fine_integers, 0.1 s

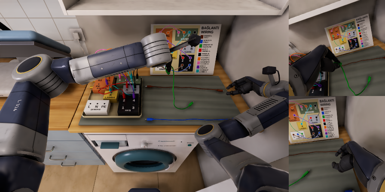R 546 -406 1013, 26 56 -79, 90 -43 0, 12, tips 15 28 124, 15 67 126, 6 44 74, -10 40 66, -21 39 60. L 564 -105 1130, 21 -37 -91, -98 -13 -18, 0, tips 11 -40 125, 17 -48 125, 6 -44 64, -10 -43 57, -22 -41 52. Base. Head 0 48. Camera 113 -1 1456, 67 0 -75, 0 -100 0
54556,-40577,101339,-22623,-14337,-7767,1240,1472,2774,12398,1530,6675,12573,628,4353,7449,-985,4029,6589,-2135,3915,5970,56407,-10452,112958,21765,-19834,6251,0,1143,-4005,12467,1705,-4832,12469,648,-4432,6400,-1030,-4271,5718,-2202,-4108,5178,0,0,0,2,8392

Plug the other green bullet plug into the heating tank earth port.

54543,-40549,101296,-22635,-14345,-7747,1297,1465,2783,12398,1474,6752,12630,623,4345,7449,-988,4030,6540,-2100,3924,5923,55995,-8165,111434,21516,-20340,4800,0,1551,-4912,12165,1840,-4043,12176,648,-4432,6500,-1067,-4314,5645,-2165,-4107,5188,-4,-2,-1,0,8392
